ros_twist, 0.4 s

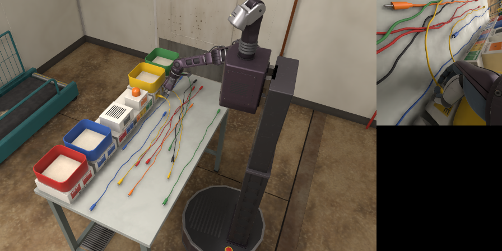R 507 -370 29, 34 -37 -86, 10 93 -36, 3, tips 15 28 91, 16 49 92, 6 37 62, -8 34 55, -18 32 50. Base. Camera -59 1075 1262, 20 -68 -70, -95 -32 4

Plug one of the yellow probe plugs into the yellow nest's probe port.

twist: {linear: {x: 0.006, y: -0.001, z: 0.000}, angular: {x: 0.00, y: 0.00, z: 0.00}}
gripper: {position: 0.000}
thumb: {thumb_x: 0.000, thumb_y: 0.000, thumb_z: -0.002}
index: {index_x: -0.001, index_y: -0.007, index_z: -0.002}
middle: {middle_x: 0.000, middle_y: 0.000, middle_z: 0.000}
ring: {ring_x: 0.000, ring_y: 0.000, ring_z: 0.000}
little: {little_x: 0.000, little_y: 0.000, little_z: 0.000}
cmd_vel: {linear: {x: 0.000, y: 0.000}, angular: {z: 0.000}}
